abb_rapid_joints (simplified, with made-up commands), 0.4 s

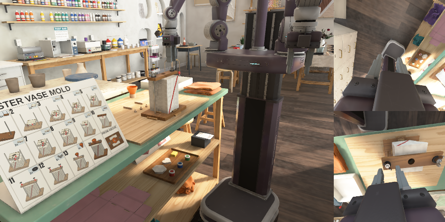R joints 35 -7 27 127 0 33 -139, 260 -330 1142, 0 0 -100, 97 23 0, 36. L joints 20 -4 32 111 0 42 0, 340 290 1156, -1 -1 -100, 35 -94 0, 42. Torso joints 856. Base. Camera 1225 486 1307, -70 -63 -34, -66 75 -3
T_ROB_R: MoveAbsJ [35.4,-6.8,27.0,126.7,0.2,33.3,-138.9], v10, fine, tool0;
T_ROB_R: g_MoveTo 35.7;
T_ROB_L: MoveAbsJ [20.0,-3.7,32.0,110.6,0.3,41.7,0.3], v10, fine, tool0;
T_ROB_L: g_MoveTo 42.1;
Set_torso [855.5];
Set_base [0.0,0.0,0.0];

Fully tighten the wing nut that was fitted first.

T_ROB_R: MoveAbsJ [36.7,-5.5,28.3,128.5,-0.4,28.8,-150.8], v50, fine, tool0;
T_ROB_L: MoveAbsJ [20.1,-4.2,32.9,110.2,0.3,41.6,0.2], v10, fine, tool0;
Set_torso [856.4];
